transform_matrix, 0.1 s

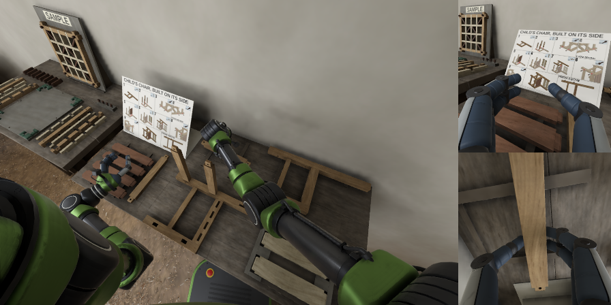R 644 115 849, 1 1 -100, -93 38 0, 27, tips 0 -22 144, 12 23 146, -12 23 146. L 491 541 934, 100 4 0, 4 -100 0, 43, tips 0 31 145, 12 -30 147, -12 -30 147. Base. Head 8 55. Camera 105 13 1630, 56 8 -82, 14 -99 0
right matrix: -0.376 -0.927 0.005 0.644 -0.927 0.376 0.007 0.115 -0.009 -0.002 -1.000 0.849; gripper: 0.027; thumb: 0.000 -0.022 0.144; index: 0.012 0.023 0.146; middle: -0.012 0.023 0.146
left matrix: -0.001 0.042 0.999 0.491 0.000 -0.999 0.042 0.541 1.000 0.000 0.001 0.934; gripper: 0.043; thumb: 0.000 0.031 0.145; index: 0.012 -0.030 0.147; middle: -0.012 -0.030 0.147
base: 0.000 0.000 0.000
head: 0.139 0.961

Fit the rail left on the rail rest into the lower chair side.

right matrix: -0.376 -0.927 0.003 0.644 -0.927 0.376 0.005 0.115 -0.006 -0.001 -1.000 0.852; gripper: 0.013; thumb: 0.000 0.006 0.130; index: 0.012 -0.002 0.137; middle: -0.012 -0.001 0.137
left matrix: -0.001 0.042 0.999 0.491 0.001 -0.999 0.042 0.541 1.000 0.001 0.001 0.934; index: 0.012 -0.030 0.146
